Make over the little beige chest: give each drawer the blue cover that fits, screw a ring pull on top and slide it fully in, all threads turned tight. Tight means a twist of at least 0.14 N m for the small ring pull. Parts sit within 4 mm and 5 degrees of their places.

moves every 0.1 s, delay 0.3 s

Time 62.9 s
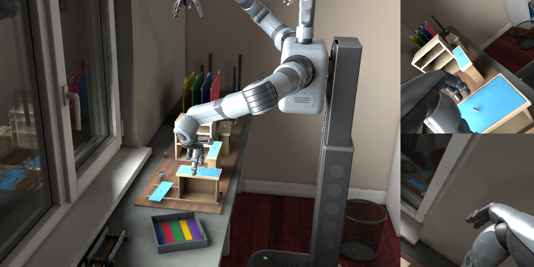C522 R487584799500600500402500519096t517487622i529606623m506607625r487540570e573590833 L496709671500600500481500402073t516498624i528408625m506409625r487460567e544615598

R494536477500497500500t500510500i499488500m500488500 L496474497502502499500
R492542472500496500500t500510500i499489500m500488500 L489475490504503499500
R491545470500495500500t500510500i499489500m500488500 L479479480507504498500e499494501
R491546469499494500500t500512500i499490500m500488500 L470486471509505497500
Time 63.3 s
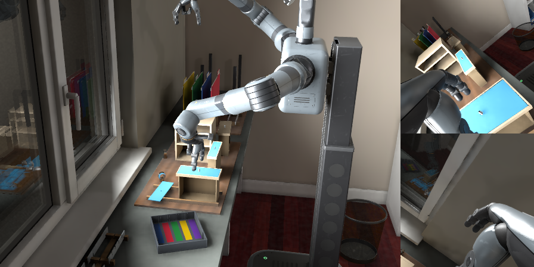C522 R485594792500600500401500517078t517499624i528593625m506594625r487540567e572593834 L495701670500600501479501402073t516498624i528408625m506409625r487460567e546611597

R491546469499494500500t500510500i500496500m500495500 L463493467510507497500
R491546469500494500500t500498500m500499500e489515498 L462497465510507497500
R492546470500494500500t500507499i500494499m500495499r500500499e488516497 L463498467508506497500
R492546470500494500500t500500499i500498500m500498500r500500499e485519495 L468498471506504498500
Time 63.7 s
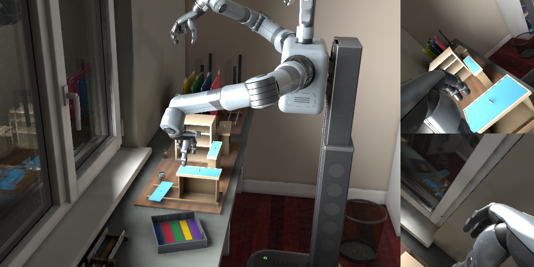C522 R482612780500600500400500509053t517511624i527581625m506581625r487540567e570598834 L486695661503599512473512404073t516498624i528408625m506409625r487460567e545611597

R492546470499493501500t500504500i500499500r500499500e485520494 L476497478504503499500
R493545470499493501500i500501500r500500501 L485496486
R493545470500493500500 L494498494500500500500
R493545470500493500500
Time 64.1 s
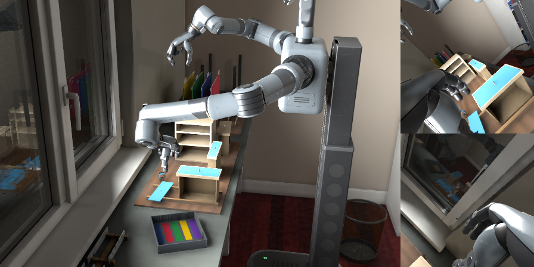C522 R477635765500600500400500499047t517514623i526578625m506578625r487540566e562608832 L470693648509597524466526410073t516498624i528408625m506409625r487460567e534621605

R492545470500493501500
R492546470500493501500
R492546470499493500500
R492546470499493500500e486522483
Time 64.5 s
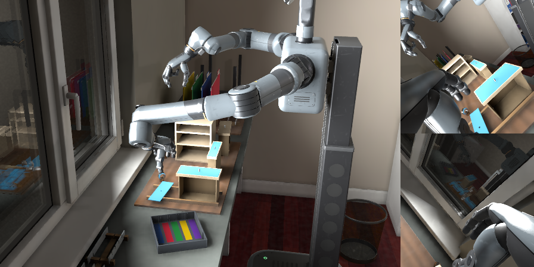C522 R473655752500600500401500488046t517516624i526578624m506578625r487540567e554618826 L468693646509597525466526410073t516498624i528408625m506409625r487460567e533621606

R492545470500493501500
R492544470500493501500
R492545471500493500500
R492545471500494500500 L500500500
